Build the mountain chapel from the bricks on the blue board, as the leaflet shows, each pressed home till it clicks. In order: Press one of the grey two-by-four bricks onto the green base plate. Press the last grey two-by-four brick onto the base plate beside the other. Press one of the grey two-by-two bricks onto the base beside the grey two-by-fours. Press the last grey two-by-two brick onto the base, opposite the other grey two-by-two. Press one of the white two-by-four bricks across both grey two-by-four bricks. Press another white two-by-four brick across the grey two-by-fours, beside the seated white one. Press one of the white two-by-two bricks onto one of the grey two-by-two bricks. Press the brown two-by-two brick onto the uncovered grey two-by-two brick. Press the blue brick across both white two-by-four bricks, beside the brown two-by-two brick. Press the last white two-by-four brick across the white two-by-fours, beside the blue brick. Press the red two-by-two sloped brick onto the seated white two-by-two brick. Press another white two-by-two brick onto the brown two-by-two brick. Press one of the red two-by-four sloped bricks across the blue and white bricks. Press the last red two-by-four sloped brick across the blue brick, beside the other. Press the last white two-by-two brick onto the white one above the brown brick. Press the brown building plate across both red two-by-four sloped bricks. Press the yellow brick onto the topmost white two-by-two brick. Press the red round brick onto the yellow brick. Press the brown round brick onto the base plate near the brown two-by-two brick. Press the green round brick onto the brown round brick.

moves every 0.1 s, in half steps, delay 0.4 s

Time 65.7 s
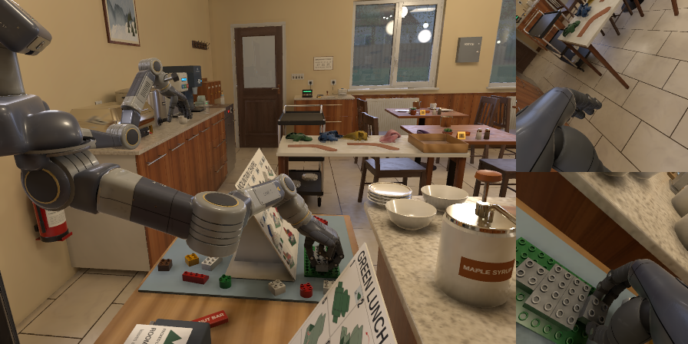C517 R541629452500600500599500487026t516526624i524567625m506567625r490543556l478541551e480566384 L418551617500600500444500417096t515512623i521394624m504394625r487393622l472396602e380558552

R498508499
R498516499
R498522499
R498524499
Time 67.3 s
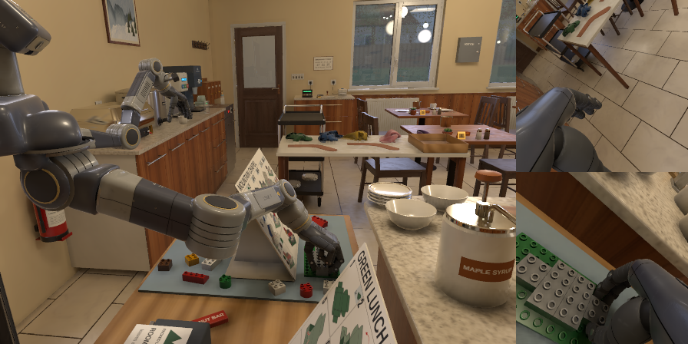C517 R541632452500600500599500487026t515525624i524566625m506566625r490543556l478541551e480567384 L418551617500600500444500417096t515512623i521394624m504394625r487393622l472396602e380558552

R480446469500486500500t500489500i500512500m500512500r500498506l501498505
R461440440500472500500t500482500i500519500m500519500r500500505l500499504e477468410
R446446423502464501500t500483500i500518500m500518500r500500503e459472390
R435456419503462499500r500500502l500500502e443476386
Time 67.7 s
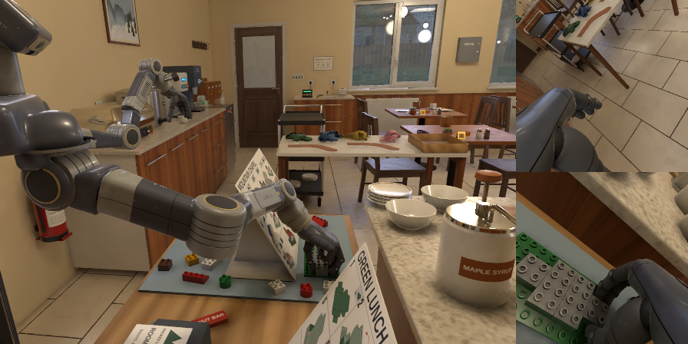C517 R541630452500600500599500487033t515522624i524570625m506570625r490543556l478541551e480567384 L418551617500600500444500417096t515512623i521394624m504394625r487393622l472396602e380558552

R424464425504462500500t500495500r500500502
R414476434503464499500r500500503
R404488454503464499500l500500502e422496420
R394502476501462498500r500500502e428498438
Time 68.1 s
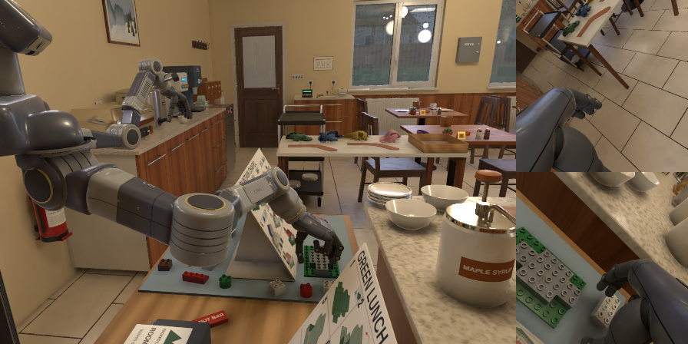C517 R533619441500600501600500505068t515505624i524589625m506588625r490541561l478540555e475561366 L418551617500600500444500417096t515512623i521394624m504394625r487393622l472396602e380558552

R390510500499462497500e446500457
R393514521499462497500r500499501l501500501e464504475
R397508539497462497500r500499501e490504494
R401502552495464496500e513506510
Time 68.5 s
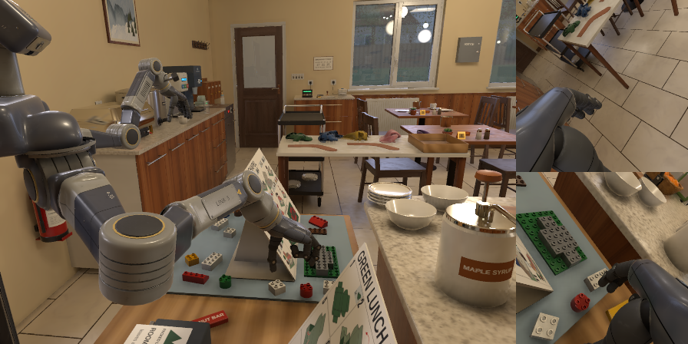C517 R515613428501600503595498533077t515500624i524593625m506593625r490541564l478540557e458559344 L418551617500600500444500417096t515512623i521394624m504394625r487393622l472396602e380558552

R407496563495464496500l500499501e539504528
R415492570493464495500e561502547
R424494580491462495500e581502572
R436500589491462496500e590506595
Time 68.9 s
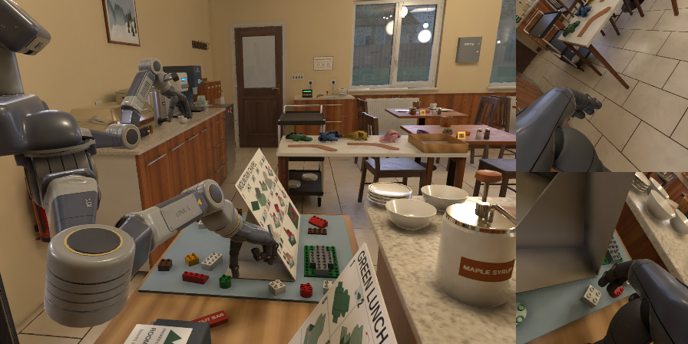C517 R489615433505600502579495561077t515500624i524593625m506593625r490540566l479540559e450560339 L418551617500600500444500417096t515512623i521394624m504394625r487393622l472396602e380558552

R449514592493464497500e581512606
R463528591493468497500e567518610
R475542570494482498500e544528586
R487548544498494499500
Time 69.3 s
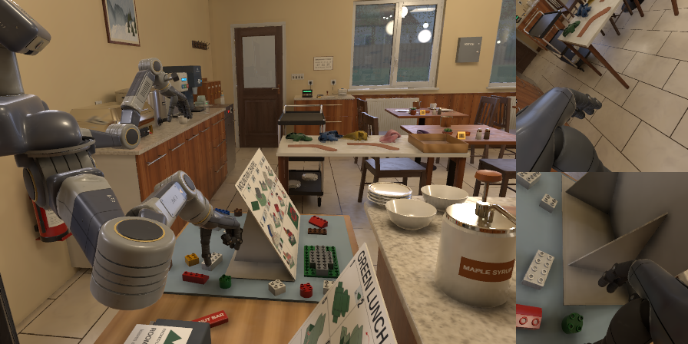C517 R473614447508600499561496579077t515500624i524593625m506593625r490540566l478539560e461560348 L418551617500600500444500417096t515512623i521394624m504394625r487393622l472396602e380558552

R494540521
R498526506
R498512499
hold
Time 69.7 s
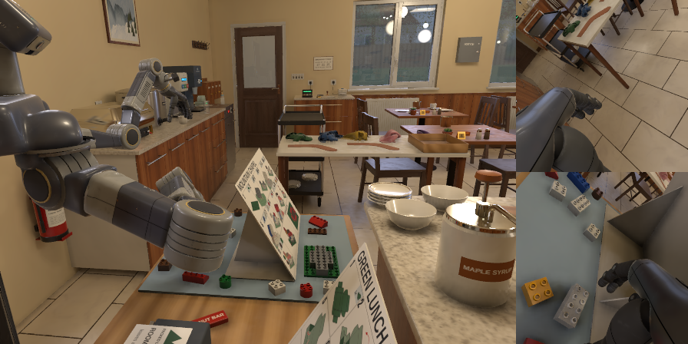C517 R465620466511599494542501591077t515500624i524593625m506593625r490540566l478539560e476564370 L418551618500600500444500417096t515512623i521394624m504394625r487393622l472396602e380558552

hold
R502512501
R502524501t500501500i500499500
R500526500503502499500t500507500i500496500m500497500l501500499
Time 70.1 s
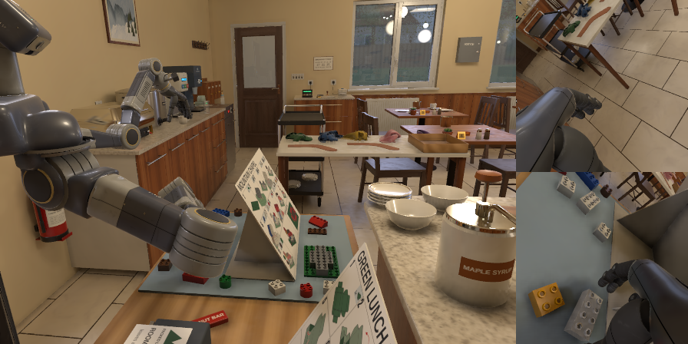C517 R464627469511599494542501591077t515500624i524593625m506593625r490540566l478539560e476569374 L418551617500600500444500417096t515512623i521394624m504394625r487393622l472396602e380558552

R501520498t500504500l501500500
R499512497500500500500t500511500i500489500m500488500
R499506497t500512500i500487500m500488500
R498502499m500488500
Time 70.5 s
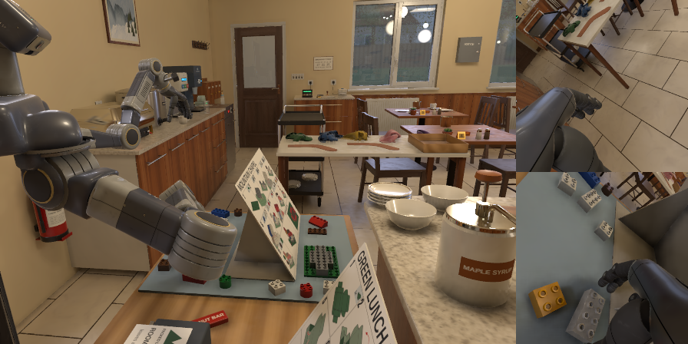C517 R465630469511599494542501591077t515500624i524593625m506593625r490540566l478539560e476571374 L418551618500600500444500417096t515512623i521394624m504394625r487393622l472396602e380558552

Rt501510500i499497500m500498500r500500499l500501499
Rt502523497i499492499m500493498r500500497l500500498
Rt503535493i499486498m500487496l500500497
R499498497r500500497l501500497
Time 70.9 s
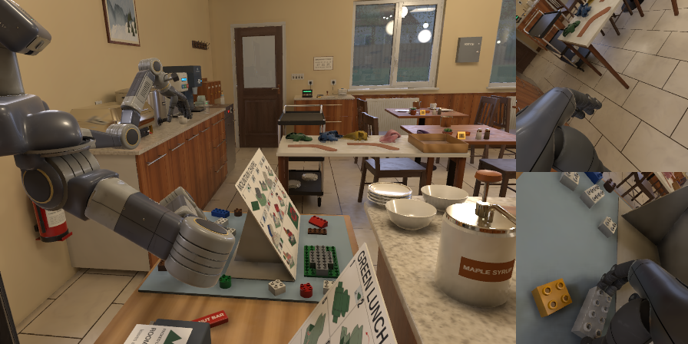C517 R465633469511599495543500591060t515509624i524584625m506584625r490540566l479539560e475573374 L418551617500600500444500417096t515512623i521394624m504394625r487393622l472396602e380558552

R500482500t502535493i499481498m499483497r500500497
R500462496t502534493r500500497l501501498e510472502
R499436480r500500497l500500498e508452484
R500420461m500483496r500500497l500500498e499442463
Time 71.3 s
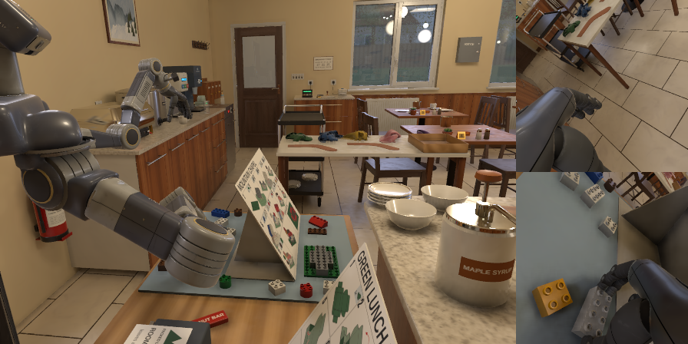C517 R465633469511599495543500590058t515511624i524584625m506584625r490540564l479539558e475573374 L418551617500600500444500417096t515512623i521394624m504394625r487393622l472396602e380558552

R506426436497500501500
R514440415t503535492r500501498l500501498
R525452407497500501500
R536462407e419434398
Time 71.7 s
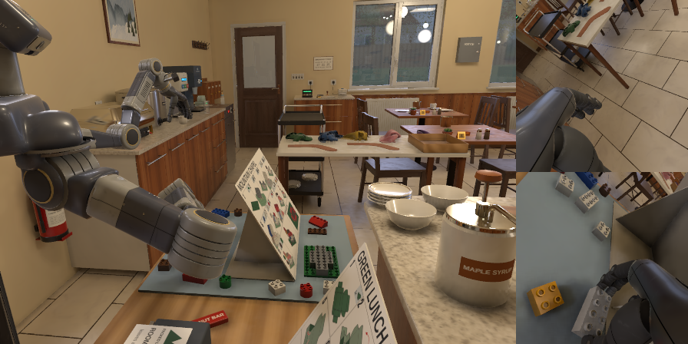C517 R465625468511599495543500590058t515511624i524583625m506583625r490540560l479540555e476568372 L418551618500600500444500417096t515512623i521394624m504394625r487393622l472396602e380558552

R551470413497498503500r499501499l500501499e415438414 Le500500500
R565476420497494503500e422450435
R580480432499492502500e442470461
R589486442499492502500r500501499l500501499e467492479
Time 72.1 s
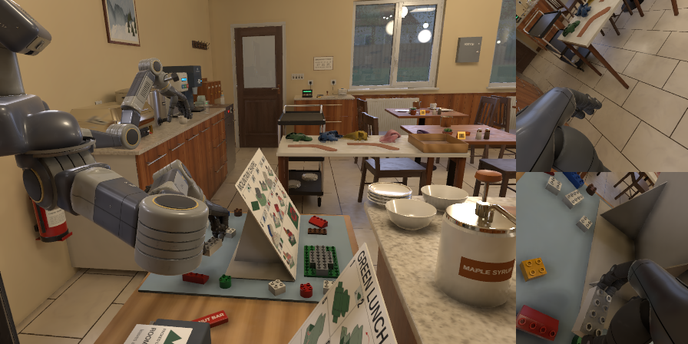C517 R469610448511599493543502590057t515511624i524583625m507583625r490541558l479540552e462550347 L418551617500600500444500417096t515512623i521394624m504394625r487393622l472396602e380558552

R595494453499490502500e493510495
R599498466498490499500
R602504480498490499500
R601512494500490500500
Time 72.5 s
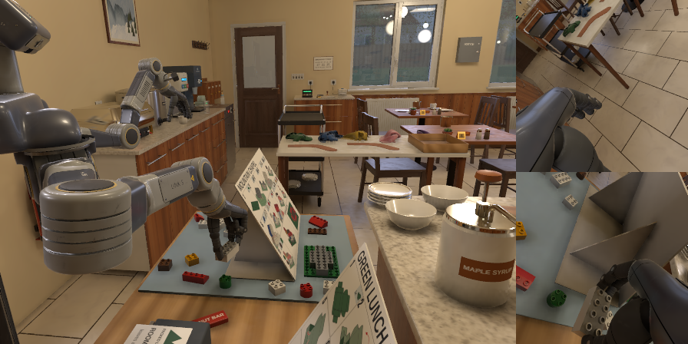C517 R482605433509599492539503592057t515511624i524583625m507583625r490541557l478541552e450543337 L418551617500600500444500417096t515512623i521394624m504394625r487393622l472396602e380557552

R596518518501490498500e559530547
R591520537501490498500e568526563
R583522556501490498500e567524571
R573522571503492497500e567522582
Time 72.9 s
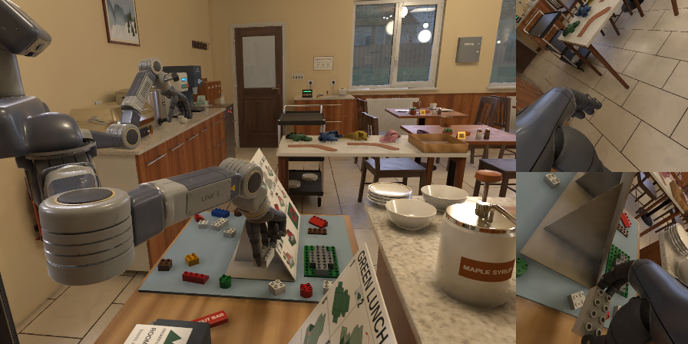C517 R505605426509599492533504594057t515511624i524583625m507583625r490542556l478542551e452548339 L418551617500600500444500417096t515512623i521394624m504394625r487393622l472396602e380558553

R565520581503492497500e559518585
R557520584501490496500
R553522585501490496500
R547526583501492496500
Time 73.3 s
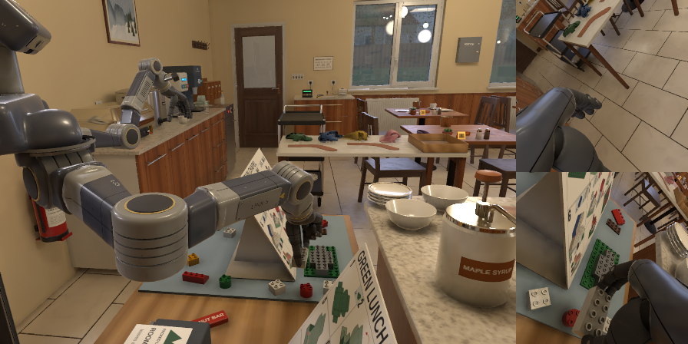C517 R528610435509599495524503597057t515511624i524583625m507583625r490542556l478542551e469555356 L418551617500600500444500417096t515512623i521394624m504394625r487393622l472396602e380558552

R537530570501494496500
R527532553501494496500t504535492m499483496r500501499e518516576
R516528532
R506520513501498498500
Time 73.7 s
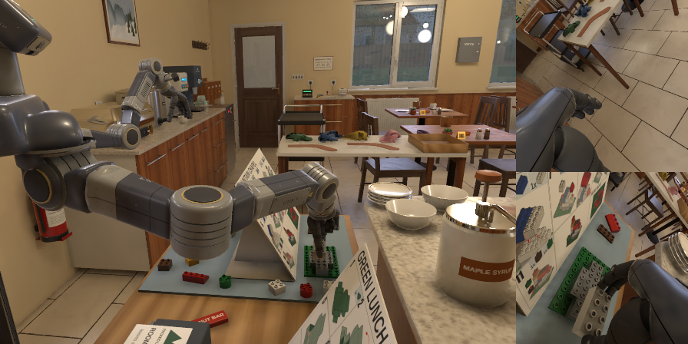C517 R541615454511599497517501598057t515511624i524583625m507583625r490542556l478542551e480560377 L418551617500600500444500417096t515512623i521394624m504394625r487393622l472396602e380558552

R499510502
hold
R498498499501500498500
hold
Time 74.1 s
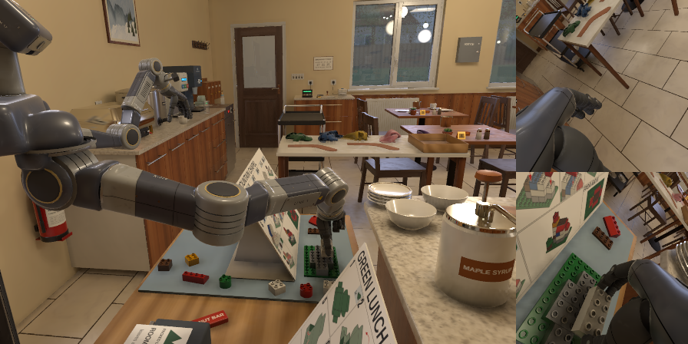C517 R546622464512599498514500599057t516511624i524583625m507583625r490543556l478542551e482562387 L418551618500600500444500417096t515512623i521394624m504394625r487393622l472396602e380558552

hold
R498502499500498500500
R497506501
R497506501
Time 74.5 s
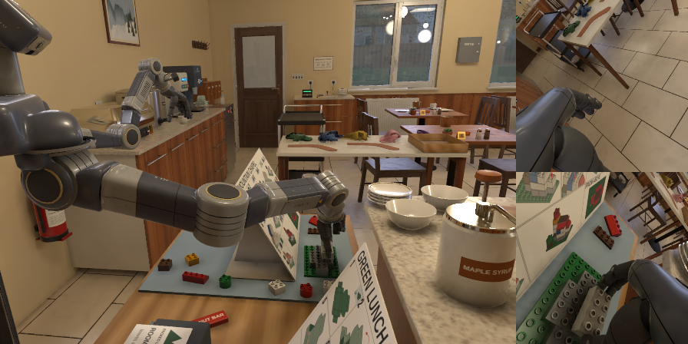C517 R547623464512599498514500599057t516511624i524583625m506583625r490543556l478542551e482564388 L418551617500600500444500417096t515512623i521394624m504394625r487393622l472396602e380558552

R498504499
R498504499
R498504499
hold
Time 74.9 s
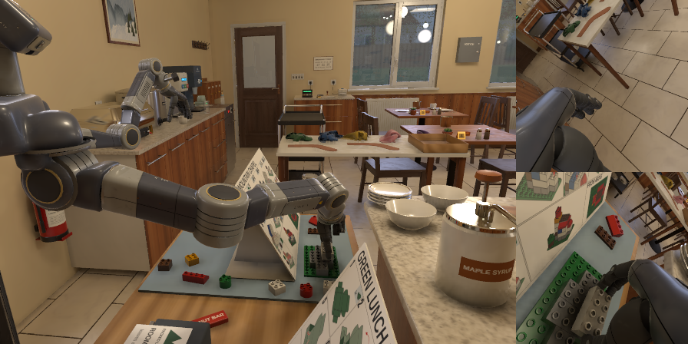C517 R547624464512599499513500599057t516511624i524583625m506583625r490543556l478542551e482564389 L418551617500600500444500417096t515512623i521394624m504394625r487393622l472396602e380558552

R499504497
R499512497
R496522499
R497532497
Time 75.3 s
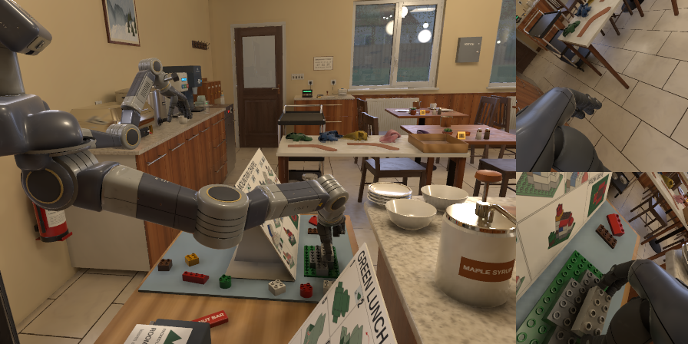C517 R547625465512599499513500599057t516511624i524583625m506583625r490543556l478542551e481565389 L418551617500600500444500417096t515512623i521394624m504394625r487393622l472396602e380558552

R499540497
R499540497t502535492
hold
hold
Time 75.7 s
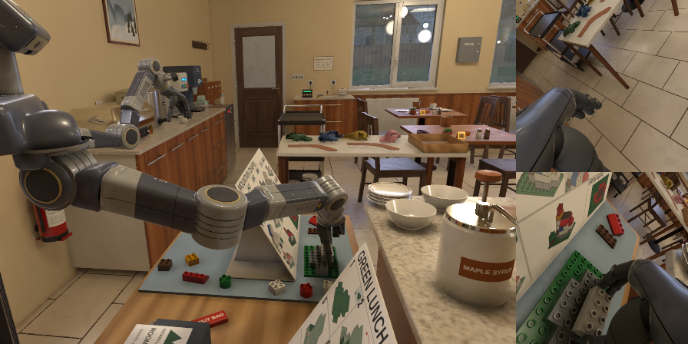C517 R547626465513599499513499599057t515511624i524583625m506583625r490543556l478542551e481566390 L417551617500600500444500417096t515512623i521394624m504394625r487393622l472396602e380558552

R498518495
R498506495
R500502496
R498500495t502528496i499487499m500488498
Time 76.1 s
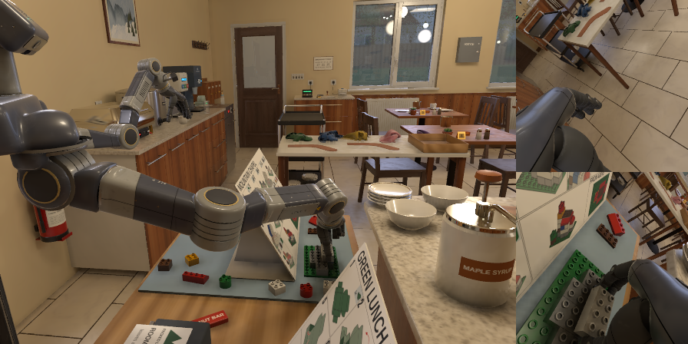C517 R547627465513599500513498599058t515510624i524582625m506582624r490543556l478542551e481567390 L417551617500600500444500417096t515512623i521394624m504394625r487393622l472396602e380558552

Rt500509500i499496500m500496500
R497500497t500499500i500501500m500501500
Rt500498500i500502500m500502500
Rt500497500i500503500m500503500
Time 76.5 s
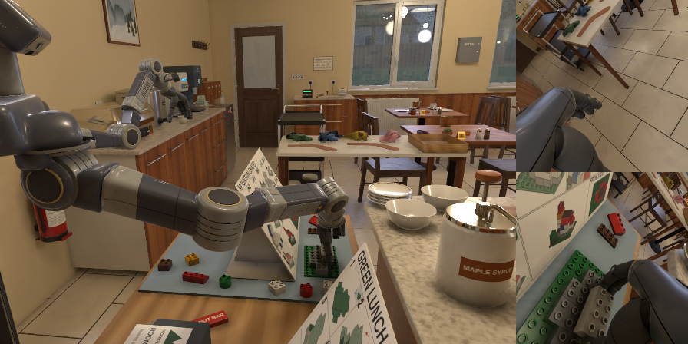C517 R547627465512599499513499599058t515510624i524582625m506583625r490543556l478542551e481566390 L418551618500600500444500417096t515512623i521394624m504394625r487393622l472396602e380558552

Rt500496500i500504500m500504500
Rt500495500i500506500m500506500r500498504l500498503
Rt500498500i500507500m500503500r500499503l500499503
Ri500504500r500498507l501498506
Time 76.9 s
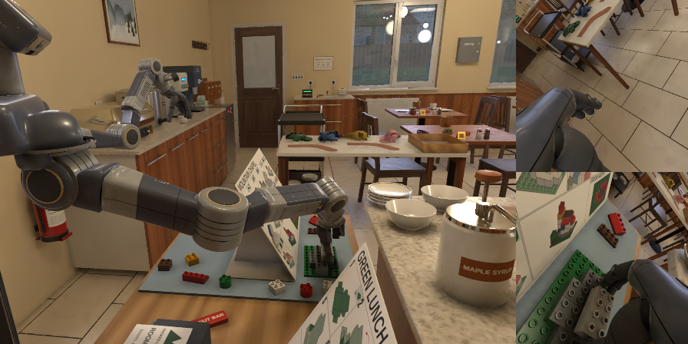C517 R547627465512599499513500599062t515507624i524585625m506585625r490543556l478542551e481566390 L418551617500600500444500417096t515512623i521394624m504394625r487393622l472396602e380558552

R498494499t500501500i500499500r500499504l501499503
R499490497t500505500i500495500m500496501r500499507l501499505e504492506
R499490497t500513500i500488500m500488500r500500504e504492506
Ri500488500m500488500e502496505
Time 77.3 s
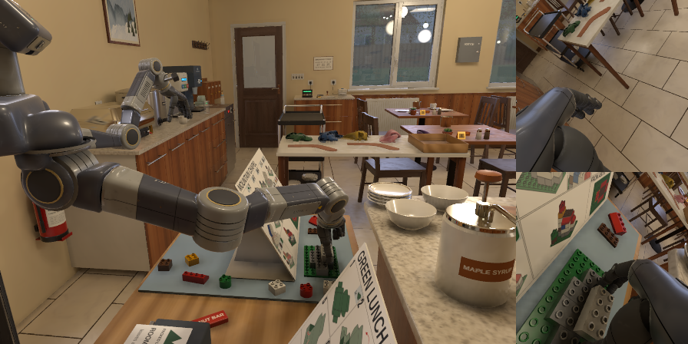C517 R547627464512599499513500599072t515503624i524592625m506589625r490541559l478541554e481566389 L418551617500600500444500417096t515512623i521394624m504394625r487393622l472396602e380558552

Rt500504500i500499500m500499500
Rt501516499i499496500m500495499r500500498l500500499
Rt502529495i498490499m500489497r500500497l500500497
Rt503534494i498485499m499485497
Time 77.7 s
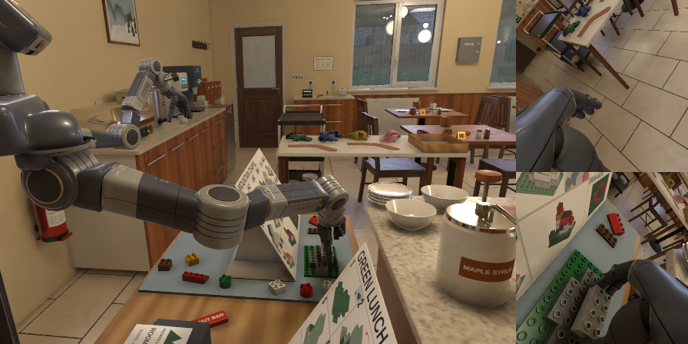C517 R547626464512599499513500599060t515509624i524584625m506584625r490540566l479539559e481565389 L418551617500600500444500417096t515512623i521394624m504394625r487393622l472396602e380558552

Rt502532494r500500497
Rt502534493i499481498m499481496r500500497l501501498
Rl501501498
Rm500482496r500500497l501501498
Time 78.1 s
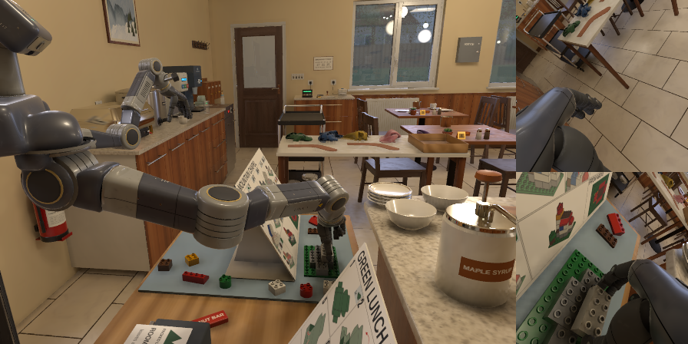C517 R547626464512599499513500599058t515511624i523584625m506584625r490540564l479539557e482565389 L418551617500600500444500417096t515512623i521394624m504394625r487393622l472396602e380558552

Ri499482498l500500498
Rr500501497l500500498
hold
R498498499500498500500l500501498
Rr499501498
hold
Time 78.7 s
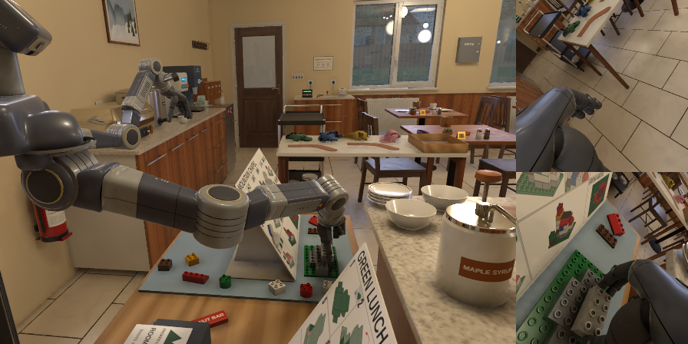C517 R547626464512599499513500599058t515511624i524583626m506583625r490540559l479540553e482565389 L418551617500600500444500417096t515512623i521394624m504394625r487393622l472396602e380558552

R497498501
Rr500502499
hold
R499500497
hold
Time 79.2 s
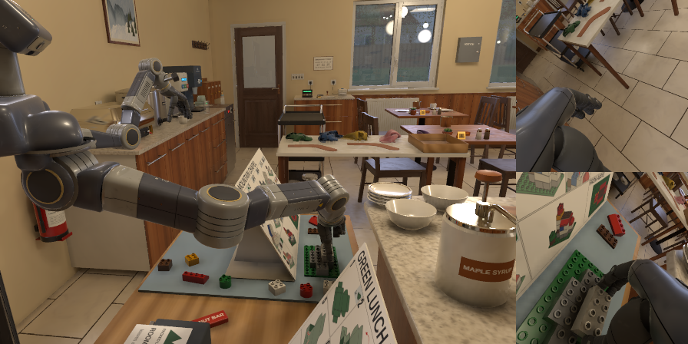C517 R547626464512599499512500599058t515511625i524583626m506583625r490542556l478541551e482565390 L418551617500600500444500417096t515512623i521394624m504394625r487393622l472396602e380558552

hold
R497502497
R497512497
R497522497
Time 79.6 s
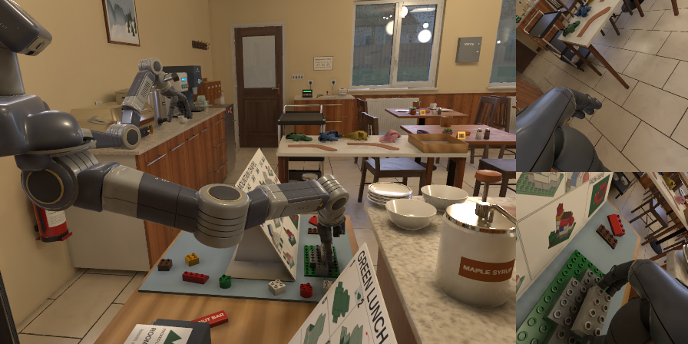C517 R547626465512599499512500599058t515511625i524583626m506583625r490543556l478541551e482565390 L418551617500600500444500417096t515512623i521394624m504394625r487393622l472396602e380558552

R496530499
R497538497
R499536497
hold
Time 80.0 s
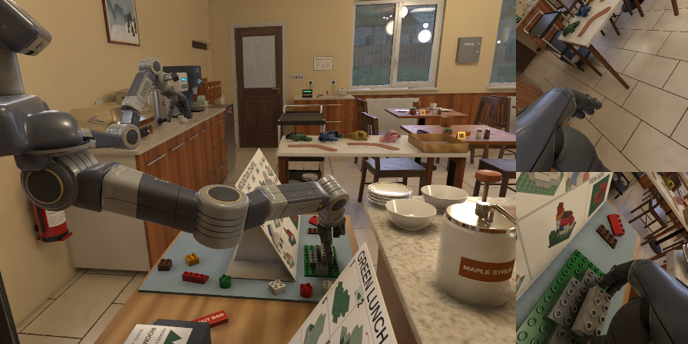C517 R547626465513599499512499599057t514511624i524583625m506583625r490543556l478541551e481566390 L418551617500600500444500417096t515512623i521394624m504394625r487393622l472396602e380558552

hold
hold
R498520495
R498506495t503527496i499488499m500488498
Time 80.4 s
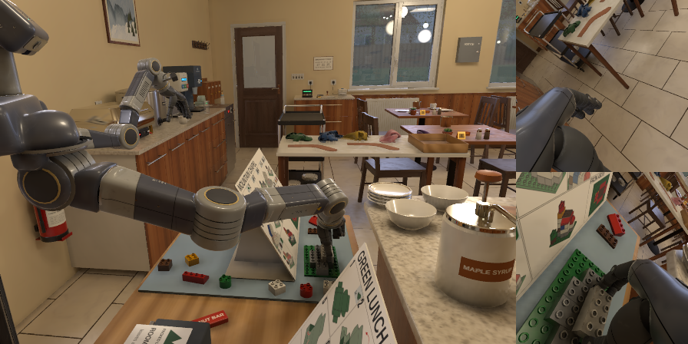C517 R547627465513599500512498599057t514510624i524583625m506583625r490543556l478541551e481567391 L417551617500600500444500417096t515512623i521394624m504394625r487393622l472396602e380558552

R497502497t501509500i500496500m500496500
R497500497t500499500i500501500m500501500
Rt499498500i500502500m500502500
R497496497t499497500i500503500m500503500
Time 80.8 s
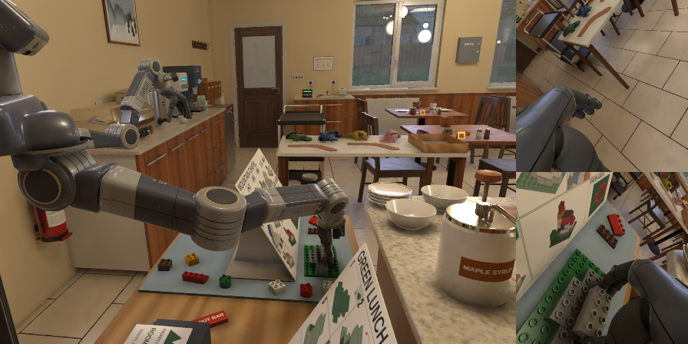C517 R547627465512599500512498599058t514510624i523583625m506583625r490543556l478541551e481567391 L418551618500600500444500417096t515512623i521394624m504394625r487393622l472396602e380558552

R497482497t500496500i500504500m500504500
R496462494t500495500i500506500m500506500r500498504l500500502e503476493
R489440479500502500500t501493500i500507500m500507500l500499503e503464471
R477428459499504502500t501495500r500498507l501498506e496464449
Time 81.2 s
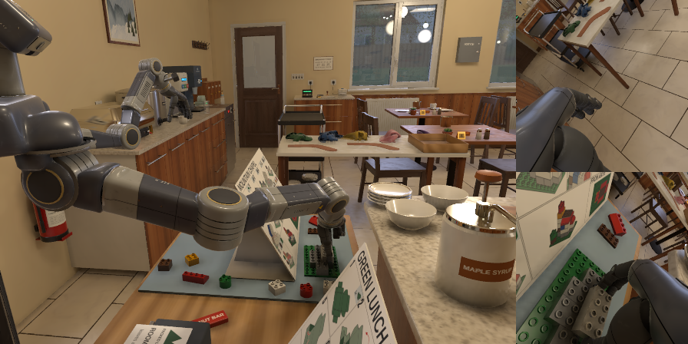C517 R547627465512599499512500599062t514508624i524585625m506585625r490543556l478541551e481566390 L418551617500600500444500417096t515512623i521394624m504394625r487393622l472396602e380558553

R463448434499506504500t501498500i500502500r500500504l501498505e482476424
R453474417499506504500r500500504l500500503e472484412
R444496412496506505500r500500502l500500502e462492410
R437506413496506505500r500500502l500500502e456496414
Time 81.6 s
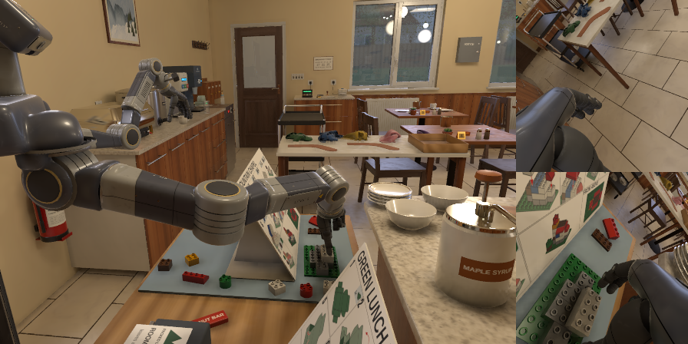C517 R545617461512599498513500599076t514501625i524592625m506592625r490541559l478541553e482561386 L418551618500600500444500417096t515512623i521394624m504394625r487393622l472396602e380558552

R430510419496506505500r500500502e451502421
R423510427498506506500e445500425
R414512441498506506500r500499501e444496433
R407512451496506505500r500499501e443498442
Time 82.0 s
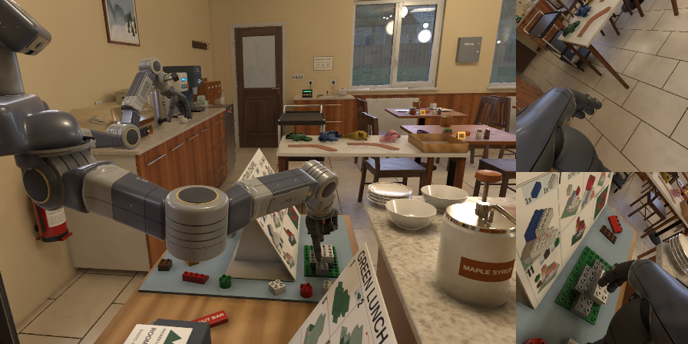C517 R534613444509599496518503598078t515500625i524593625m506593625r490541564l478540558e475557366 L418551617500600500444500417096t515512623i521394624m504394625r487393622l472396602e380558552

R403510469497504503500e448492452
R398508486499504504500e453486460
R396504507499506504500
R399502527499506504500
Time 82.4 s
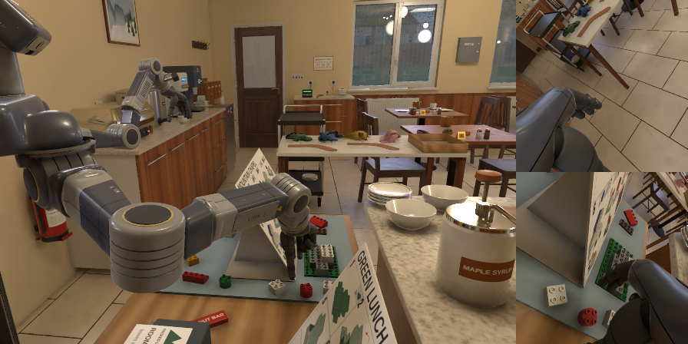C517 R517615429506600493522505597078t515500625i524593625m506593625r490541566l478539559e463557349 L418551617500600500444500417096t515512623i521394624m504394625r487393622l472396602e380558552

R407498547499506504500
R416496562499506504500e536480525
R428494575499506502500
R437494585501506503500
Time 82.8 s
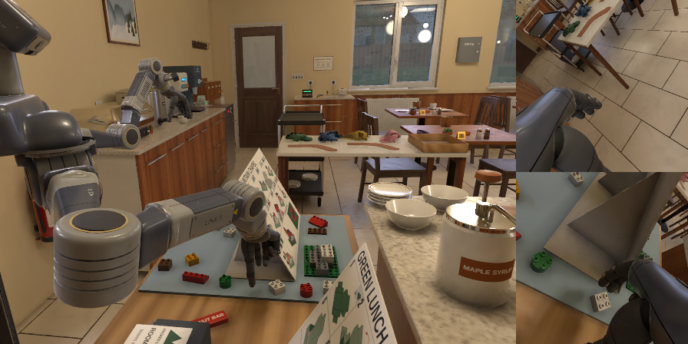C517 R494617427504600492526507596078t515500625i524593625m506593625r490540566l478539559e451554339 L418551617500600500444500417096t515512623i521394624m504394625r487393622l472396602e380558552

R447492591501506503500
R455494594502508501500
R464494600502508501500
R469494602504506501500e561520614
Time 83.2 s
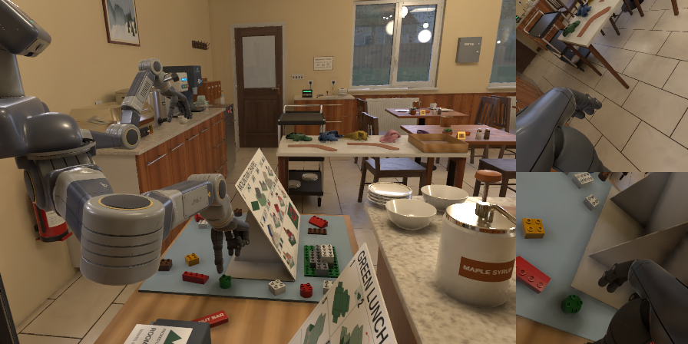C517 R476616445502600491531508595078t515500625i524593625m506593625r490540566l478539559e462551347 L418551617500600500444500417096t515512623i521394624m504394625r487393622l472396602e380558553

R475494602504506500500e549512618
R482496602504506500500e538512613
R486498602504506500500e526514611
R488498603504506500500e516514609
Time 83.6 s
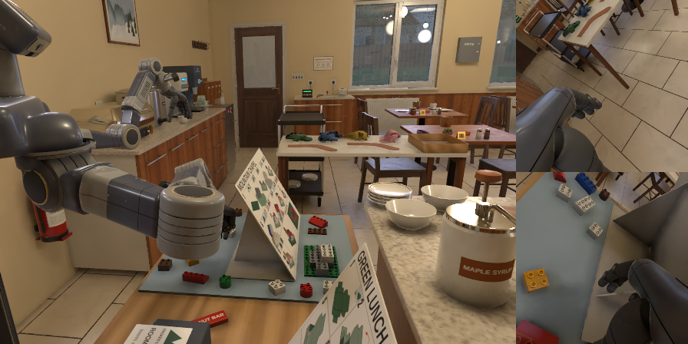C517 R468615464500600491535508593078t515500625i524593625m506593625r490540566l478539559e474555363 L418551617500600500444500417096t515512623i521394624m504394625r487393622l472396602e380558553

R491500601505506498500e506512605
R493502602505506498500e498506604
R494504603505506498500e490510599
R497510602506506500500e483510594
